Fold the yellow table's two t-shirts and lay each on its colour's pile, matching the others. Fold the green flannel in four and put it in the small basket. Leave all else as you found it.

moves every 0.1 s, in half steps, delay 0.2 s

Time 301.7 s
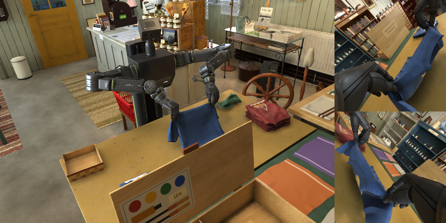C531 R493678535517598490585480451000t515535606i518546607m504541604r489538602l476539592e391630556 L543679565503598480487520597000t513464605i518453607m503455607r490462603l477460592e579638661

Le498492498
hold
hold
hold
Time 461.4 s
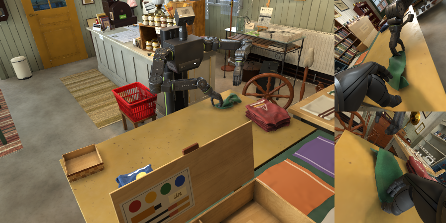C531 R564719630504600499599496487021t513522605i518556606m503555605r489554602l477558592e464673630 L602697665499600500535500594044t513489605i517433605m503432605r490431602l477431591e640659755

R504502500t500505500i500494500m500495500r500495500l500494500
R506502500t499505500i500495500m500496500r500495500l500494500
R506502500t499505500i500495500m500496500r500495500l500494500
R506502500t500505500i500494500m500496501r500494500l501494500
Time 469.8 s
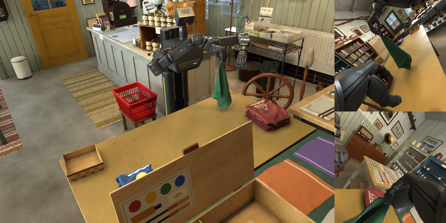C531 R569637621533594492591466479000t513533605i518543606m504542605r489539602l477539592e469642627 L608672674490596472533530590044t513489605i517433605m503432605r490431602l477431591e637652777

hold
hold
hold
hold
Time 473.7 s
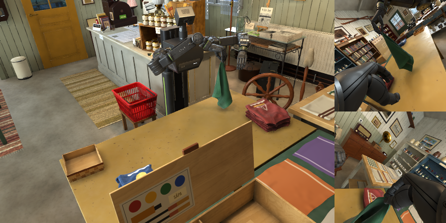C531 R569636621533594491591466475000t513533605i518543606m504542605r489539602l477539592e469640627 L608672673486594470528533590035t513483604i517437605m504435605r490435602l477434591e637652778

R498490496500510500500 L492500494494488512500
R498490496500510500500 L492502494494488512500
R498490496500510500500 L492502494494488514500
R498490496500510500500 L494502492494486514500
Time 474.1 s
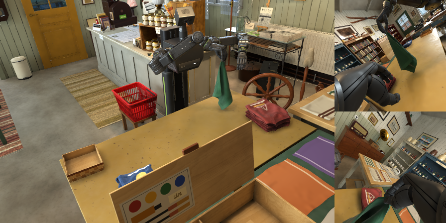C531 R570635620533594489589466471000t513533605i518543606m504542605r489539602l477539592e470639627 L607672672481592465519538591035t513484604i518437605m504437605r490436602l477434591e637652779

R500490496500510500500 L494500492494486514500
R500490496500510500500e506488502 L492500492494486514500
R500490496500510500500e504488502 L492500492494486514500
R500490496498510500500e500482504 L490502490493486516500
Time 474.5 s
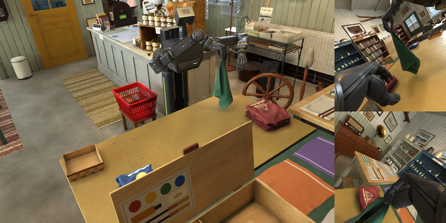C531 R570633619532594487587466465000t513533605i518543606m504542605r489539602l477539592e471638628 L606673670476588460507543590035t513484604i518437605m504437605r490436602l477434591e637653780

R500490494498510498500e502480504 L490502490491486516500
R500490494500512500500e498476506 L490502490491486516500
R500490494500512500500e500476506 L490502488491486516500
R500490494500512500500 L490502488491484518500
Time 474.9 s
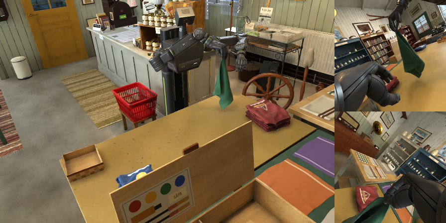C531 R570632617531594485585466459000t513533605i518543606m504542605r489539602l477539592e471635628 L604673668472584454494547588035t513484604i518437605m504437605r490436602l477434591e637654780

R500490492500512500500 L490502486491484518500
R500490492500512500500 L488502486491482518500
R500490494500514500500e504480506 L488502486491482518500
R500490492500514498500e500474508 L488502486491482518500
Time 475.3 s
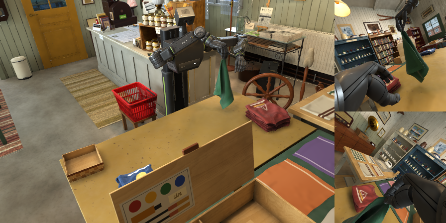C531 R571630616530594483582466453000t513534605i518543606m504542605r489539602l477539592e471631629 L603674665468578447481550585035t513484604i518437605m504437605r490436602l477434591e637655779

R500490492500514498500e502474508 L488502486491482518500
R500492492500514500500e504476508 L489502484491482520500
R500492492498514500500e508478508 L489504482491482520500
R502494492498514500500e508478508 L489502482489482520500
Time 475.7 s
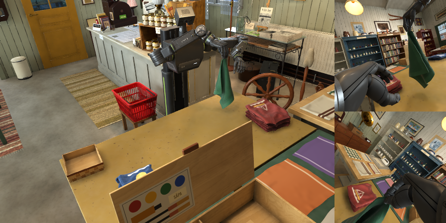C531 R571629614529594481577466447000t513534605i518543606m504542605r489539602l477539592e472627630 L601674662466572439467551579035t513484604i518437605m504437605r490436602l477434591e637659776

R502492492500514500500t506541473e508478508 L487502484489480520500
R502494492500516500500e510478508 L487502484489480520500
R500494490500518500500e510476510 L487504482489480520500
R502494490500520500500e512476510 L487504480491482520500e499536462
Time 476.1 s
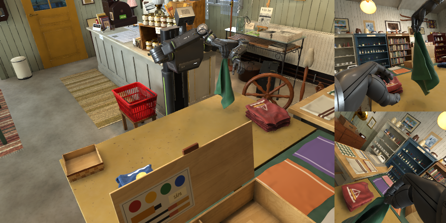C531 R572628613527594478573466441000t513534605i518543606m504542605r489539602l477539592e473623632 L600674659465565433453550573035t513484604i518437605m504437605r490436602l477434591e638664772

R502494490500520500500e516474513 L487504480491482520500e497536460
R502494492500522500500e516476513 L487504480491482520500
R502494492498522500500e518474515 L485504479489480520500
R502494492498522500500e520474515 L485504479489480520500
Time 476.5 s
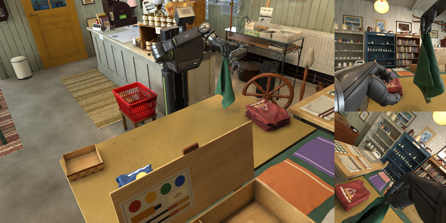C531 R573627610524594475565466432000t513534605i518543606m504542605r489539602l477539592e475618634 L597675654466555424437547562035t513484604i518437605m504437605r490436602l477434591e637671766

R502494490500522500500e520476515 L485504479491482520500
R502496490500522500500e522476515 L487502478491482518500
R504496490500520500500e521476517 L487504478491482518500
R504496490500520500500e523478517 L485502477491482518500
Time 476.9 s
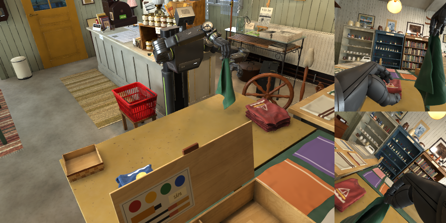C531 R573626608520594472555466424000t513534605i518543606m504542605r489539602l477539592e478614636 L595676650469547417425542552035t513484604i518437605m504437605r490436602l477434591e635679758

R502494490500520498500e523480517 L485504477491484518500
R502496490500520500500e523480517 L485502477491484518500
R502496490498520500500e523480519 L487504478491484516500
R504496492498520500500e525482519 L487502478491484516500
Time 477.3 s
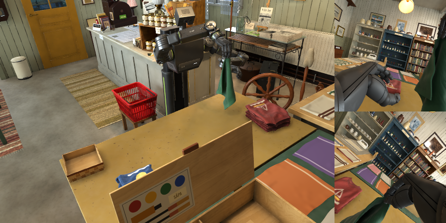C531 R574626606516594470545466418000t513534605i518543606m504542605r489539602l477539592e482609639 L593676646473539412416535541035t513484604i518437605m504437605r490436602l477434591e631687750

R504496492500518500500e525484517 L487504478493484516500
R504496492500518500500e525486517 L485502479493486516500
R502496490500518500500e525486517 L487502480493486516500e459540463
R502496492500516500500e525488519 L487502480492486514500e455546464
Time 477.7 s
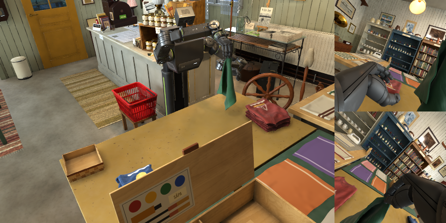C531 R575625604513594468535466413000t513534605i518543606m504542605r489539602l477539592e486606643 L591677641478532408409527531035t513484604i518437605m504437605r490436602l477434591e626693743

R502498492500516500500e523488517 L489504480494486514500e453544468
R500498494e518494513 L490502488
L494500494498496504500
hold
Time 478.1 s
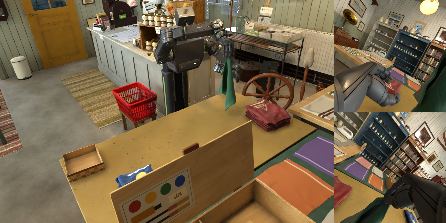C531 R576625602509594467526466410000t513534605i518543606m504542605r489539602l477539592e490603646 L589677637484526405404520522035t513484604i518437605m504437605r490436602l477434591e619700736

hold
hold
R500498500498506500500 L494500494498496504500
R502498496500510500500e520494511 L490502488496490510500e467522481
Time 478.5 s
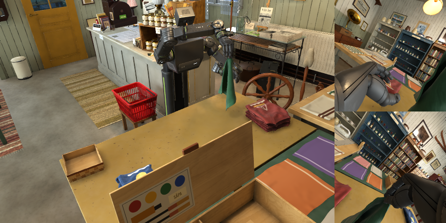C531 R576625602509594467524466409000t513534605i518543606m504542605r489539602l477539592e491603647 L589677636485525404404518520035t513484604i518437605m504437605r490436602l477434591e617702735

R504498492500514500500e525492517 L489502482494488512500e453532474
R502498492500514500500e527490519 L489502482494488514500e449534474
R502498494500514500500e527494517 L489502482494488512500e449530474
R502496494498514498500 L489502482494488512500e449528474
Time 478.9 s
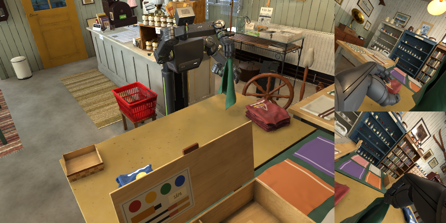C531 R577625601507594467519466408000t513534605i518543606m504542605r489539602l477539592e494602648 L588678634488523403402514515035t513484604i518437605m504437605r490436602l477434591e612705732

R502498492498514498500e527496517 L489502482494488512500e447526476
R502498492500514500500e529496519 L489502482494488512500e445526476
R502498492500514500500e531498519 L489502484496488512500e445522478
R502498494500512500500e528500515 L488502486496490510500e449518480
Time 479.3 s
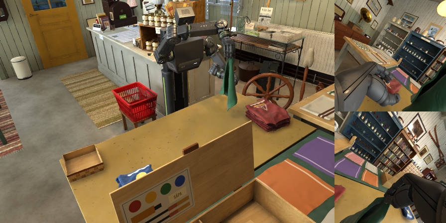C531 R577625599504594466511465407000t513534605i518543606m504542605r489539602l477539592e498601651 L586678630494518402401507508035t513484604i518437605m504437605r490436602l477434591e603710728

R502498498498508500500 L492500490496494508500e464512487
R500498500
hold
hold
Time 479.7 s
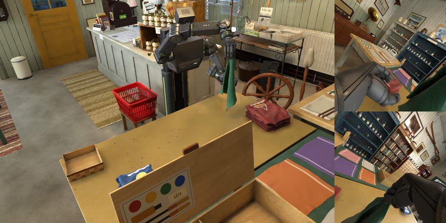C531 R578625597502594466505466406000t513534605i518543606m504542605r489539602l477539592e502600654 L585678627498515401400501502035t513484604i518437605m504437605r490436602l477434591e594714724

hold
hold
hold
hold
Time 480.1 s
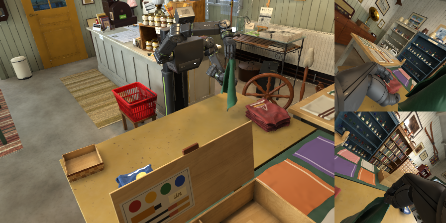C531 R578625597501594465504465406000t513534605i518544606m504542605r489539602l477539592e502600654 L585678627499515401400500501035t513484604i518437605m504437605r490436602l477434591e594714724

hold
hold
hold
hold
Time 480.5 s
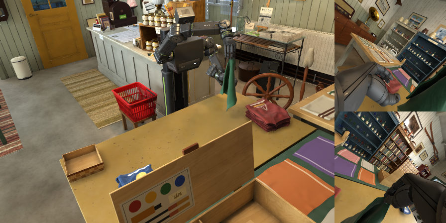C531 R578625597501594465504465406000t513534605i518544606m504542605r489539602l477539592e502600654 L585678627499515401400500501035t513484604i518437605m504437605r490436602l477434591e594714724

hold
hold
hold
hold
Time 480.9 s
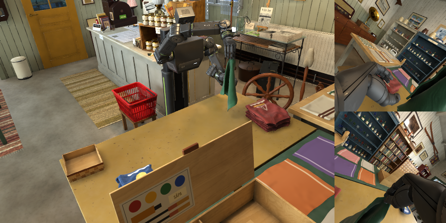C531 R578625597501594465504465406000t513534605i518544606m504542605r489539602l477539592e502600654 L585678627499515401400500501035t513484604i518437605m504437605r490436602l477434591e594714724

hold
hold
hold
hold
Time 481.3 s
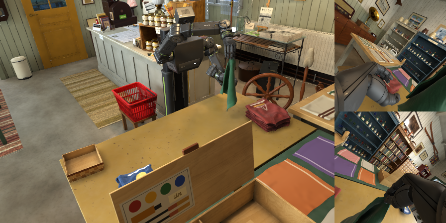C531 R578625597501594465504465406000t513534605i518544606m504542605r489539602l477539592e502600654 L585678627499515401400500501035t513484604i518437605m504437605r490436602l477434591e594714724

hold
hold
hold
hold
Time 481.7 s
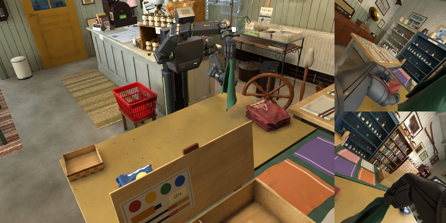C531 R578625597501594465504465406000t513534605i518544606m504542605r489539602l477539592e502600654 L585678627499515401400500501035t513484604i518437605m504437605r490436602l477434591e594714724

hold
hold
hold
hold
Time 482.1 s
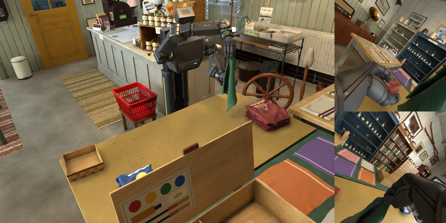C531 R578625597501594465504465406000t513534605i518544606m504542605r489539602l477539592e502600654 L585678627499515401400500501035t513484604i518437605m504437605r490436602l477434591e594714724

hold
L500496498500498500500
L500494492e482504491
L500494488500498500500e474506489
L500494488500498500500e472506489
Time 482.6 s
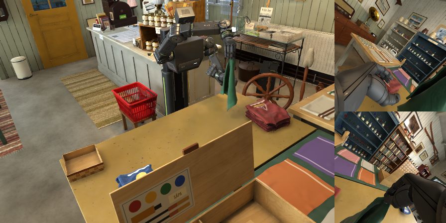C531 R578625597501594465504465406000t513534605i518544606m504542605r489539602l477539592e502600654 L585678627499515401400500501035t513484604i518437605m504437605r490436602l477434591e593714724

L498494488e474504489
L500492488500496500500e474502487
L500492488e474502485
L500494486500496500500e474502485
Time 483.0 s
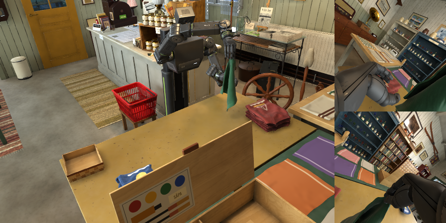C531 R578625597501594465504465406000t513534605i518544606m504542605r489539602l477539592e502600654 L585677625500515401400500500035t513484604i518437605m504437605r490436602l477434591e589715722

L501494484e480498485
L501494484500496498500
L501494484
L503494482500496500500
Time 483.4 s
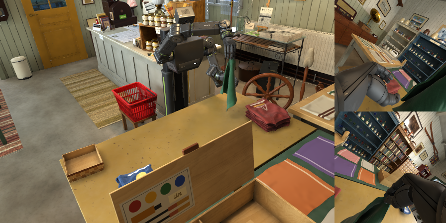C531 R578625597501594465504465406000t513534605i518544606m504542605r489539602l477539592e502600654 L585677622502515401400500498035t513484604i518437605m504437605r490436602l477434591e585715720

L503494480
L501496480500496500500
L501496482
L503498482
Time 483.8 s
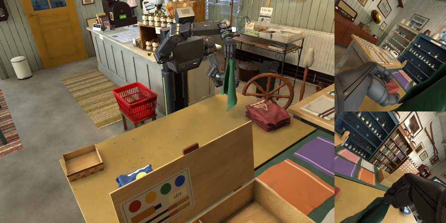C531 R578625597501594465504465406000t513534605i518544606m504542605r489539602l477539592e502600654 L586676619504515401400500496035t513484604i518437605m504437605r490436602l477434591e583714717

L503498480
L503500480
L503498480
L503498482
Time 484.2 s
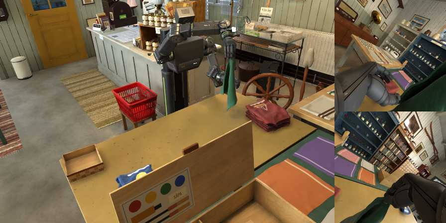C531 R578625597501594465504465406000t513534605i518544606m504542605r489539602l477539592e502600654 L586675614506515401400500494035t513484604i518437605m504437605r490436602l477434591e582712714

L501500482e509486484
L501500482e515484484
L503502484e512486486
L503500484e504488488
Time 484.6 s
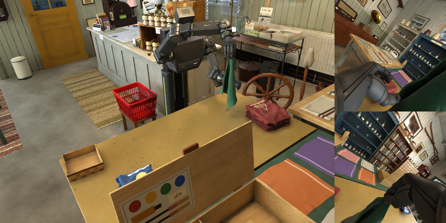C531 R578625597501594465504465406000t513534605i518544606m504542605r489539602l477539592e502600654 L587676610505515401400500494035t513484604i518437605m504437605r490436602l477434591e582710712

L502502486e500492490
L500500486e500492490
L500502488e504490490
L500502488e510488490
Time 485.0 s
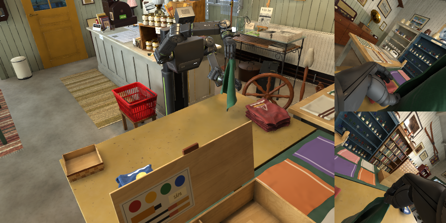C531 R578625597501594465504465406000t513534605i518544606m504542605r489539602l477539592e502600654 L587676607506515401400500494035t513484604i518437605m504437605r490436602l477434591e583708709

L502502488e508488490
L502502490e504490490
hold
L500500498
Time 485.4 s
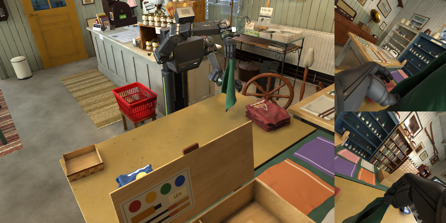C531 R578625597501594465504465406000t513534605i518544606m504542605r489539602l477539592e502600654 L588677604505515401400500494035t513484604i518437605m504437605r490436602l477434591e584707708

hold
hold
hold
hold
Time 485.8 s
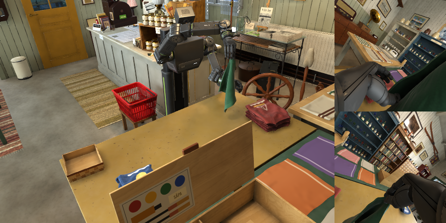C531 R578625597501594465504465406000t513534605i518544606m504542605r489539602l477539592e502600654 L588677603505515401400500495035t513484604i518437605m504437605r490436602l477434591e585706707

hold
L500498504
hold
hold
